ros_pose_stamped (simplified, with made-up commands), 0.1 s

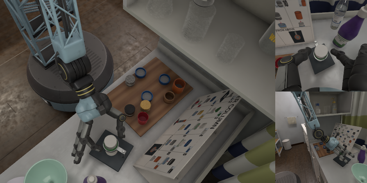R 767 -322 119, 72 -19 -67, -25 -97 1, 63, tips 0 -44 175, 30 123 159, 0 42 178, -30 120 161. Camera 968 -471 909, -28 39 -87, 74 67 6
pose: {position: {x: 0.7675, y: -0.3224, z: 0.1190}, orientation: {x: 0.906, y: -0.112, z: 0.403, w: 0.057}}
gripper: {position: 0.0626}
thumb: {thumb_x: 0.0000, thumb_y: -0.0439, thumb_z: 0.1752}
index: {index_x: 0.0303, index_y: 0.1228, index_z: 0.1588}
middle: {middle_x: 0.0000, middle_y: 0.0420, middle_z: 0.1777}
ring: {ring_x: -0.0303, ring_y: 0.1203, ring_z: 0.1610}

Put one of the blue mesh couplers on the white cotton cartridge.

pose: {position: {x: 0.7530, y: -0.3177, z: 0.1245}, orientation: {x: 0.906, y: -0.112, z: 0.403, w: 0.057}}
gripper: {position: 0.0633}
thumb: {thumb_x: 0.0000, thumb_y: -0.0444, thumb_z: 0.1752}
index: {index_x: 0.0303, index_y: 0.1242, index_z: 0.1577}
middle: {middle_x: 0.0000, middle_y: 0.0423, middle_z: 0.1777}
ring: {ring_x: -0.0303, ring_y: 0.1237, ring_z: 0.1580}
